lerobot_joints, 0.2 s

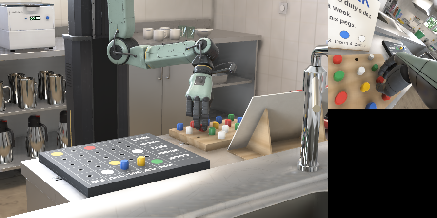R joints -27 -5 106 -36 -91 73, 482 74 26, 0 0 -100, 64 -77 0, 25, tips 20 34 149, 31 78 150, 8 78 150, -13 49 80. Torso joints 784. Camera 1855 -1032 511, -80 55 -24, 57 82 1
{"j1.pos": -26.8, "j2.pos": -4.8, "j3.pos": 106.0, "j4.pos": -35.9, "j5.pos": -91.2, "j6.pos": 73.0, "grip.pos": 22, "thumb_x.pos": 19.8, "thumb_y.pos": 33.9, "thumb_z.pos": 148.6, "index_x.pos": 30.7, "index_y.pos": 77.7, "index_z.pos": 149.9, "middle_x.pos": 7.9, "middle_y.pos": 78.2, "middle_z.pos": 149.7, "ring_x.pos": -13.4, "ring_y.pos": 48.6, "ring_z.pos": 79.5, "t1.pos": 784.4}

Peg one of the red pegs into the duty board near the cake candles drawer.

{"j1.pos": -26.8, "j2.pos": -5.0, "j3.pos": 105.5, "j4.pos": -35.9, "j5.pos": -90.5, "j6.pos": 73.4, "grip.pos": 16, "thumb_x.pos": 19.8, "thumb_y.pos": 37.8, "thumb_z.pos": 148.6, "index_x.pos": 30.7, "index_y.pos": 73.4, "index_z.pos": 149.9, "middle_x.pos": 7.9, "middle_y.pos": 73.8, "middle_z.pos": 149.7, "ring_x.pos": -13.4, "ring_y.pos": 48.0, "ring_z.pos": 79.0, "t1.pos": 784.4}
